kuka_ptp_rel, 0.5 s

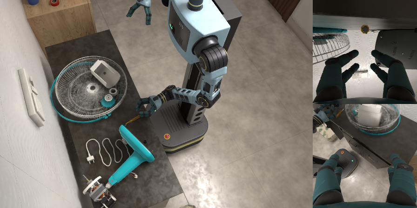R joints -54 -3 65 131 -94 93 -173, 158 -390 994, 49 41 -77, 63 -77 -1, 112, tips 19 -66 131, 19 66 131, -19 66 131, -19 -66 131. L joints -7 12 -64 65 -99 -77 40, 351 110 825, 98 17 -5, -17 99 0, 27, tips 19 22 131, 19 -22 131, -19 -21 131, -19 21 131. Torso joints 835. Camera 596 772 2234, -22 -42 -88, -92 39 4

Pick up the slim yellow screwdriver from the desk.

L: PTP_REL {A1 5.99, A2 -7.02, A3 -0.27, A4 -17.62, A5 -0.56, A6 0.43, A7 9.15}
L: GRIP(27.4)
